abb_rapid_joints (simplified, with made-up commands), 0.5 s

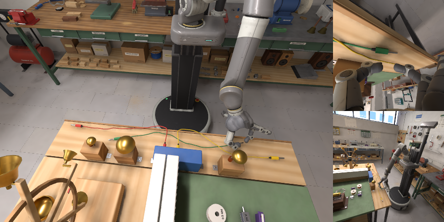R joints -32 54 -14 111 124 31 131, 628 264 40, 42 38 -83, -51 85 13, 25, tips 0 -26 158, 30 124 157, 0 23 160, -30 125 157. Torso joints 909. Base. Camera 999 -61 760, -60 -6 -80, -8 100 -1
MoveAbsJ [-31.9,54.3,-14.2,110.9,123.9,31.3,131.1], v10, fine, tool0;
g_MoveTo 25.4;
Set_thumb [0.0,-25.6,157.6];
Set_index [30.3,124.2,157.0];
Set_middle [0.0,23.1,159.8];
Set_ring [-30.3,124.7,157.0];
Set_torso [908.6];
Set_base [0.0,0.0,0.0];

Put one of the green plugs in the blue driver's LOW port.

MoveAbsJ [-19.5,56.2,-10.6,101.9,76.0,42.9,130.1], v100, fine, tool0;
g_MoveTo 25.5;
Set_thumb [0.0,-26.2,158.1];
Set_index [30.3,123.8,157.0];
Set_middle [0.0,23.0,159.9];
Set_ring [-30.3,124.0,157.1];
